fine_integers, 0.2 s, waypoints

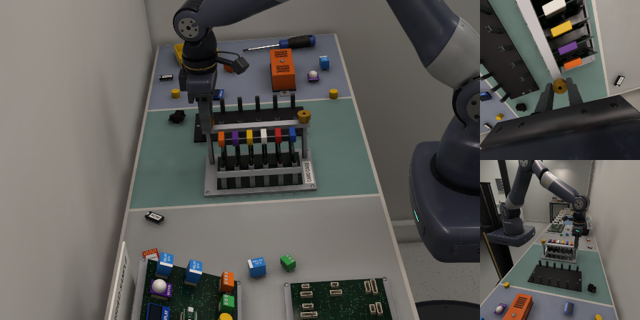R 579 -122 120, 0 0 -100, 0 100 0, 27. Base. Camera 379 1044 865, 10 -80 -59, -100 -7 -7
57924,-12189,11991,22,31389,15,2719,0,0,0

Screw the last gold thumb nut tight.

57897,-12228,12121,22,31399,11,4219,-5,8,3
